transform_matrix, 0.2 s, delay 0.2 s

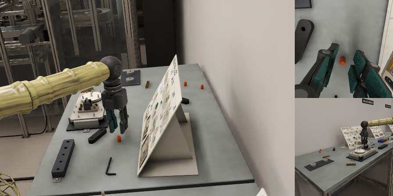R 636 -620 58, 1 0 -100, 67 -74 1, 30. Base. Camera 227 -1653 672, 42 80 -42, 86 -50 -8
matrix: 0.740 0.672 0.009 0.636 0.672 -0.740 0.000 -0.620 0.006 0.006 -1.000 0.058; gripper: 0.030
base: 0.000 0.000 0.000

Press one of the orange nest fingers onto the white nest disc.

matrix: 0.740 0.672 0.009 0.635 0.672 -0.740 0.001 -0.625 0.007 0.005 -1.000 0.029
